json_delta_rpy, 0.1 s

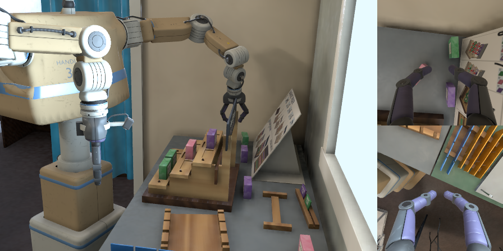R 373 -286 236, 3 -4 -100, 69 -72 5, 14, tips 0 -16 146, 0 15 147. L 323 610 139, -12 36 -92, 88 47 7, 34, tips 0 25 146, 0 -25 146. Base. Camera 982 -922 638, -48 83 -30, 86 51 2

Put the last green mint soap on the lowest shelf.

{"left": {"position": {"x": 6.0, "y": 22.7, "z": -9.5}, "rotation": {"roll": 1.8, "pitch": 0.5, "yaw": 0.6}}}
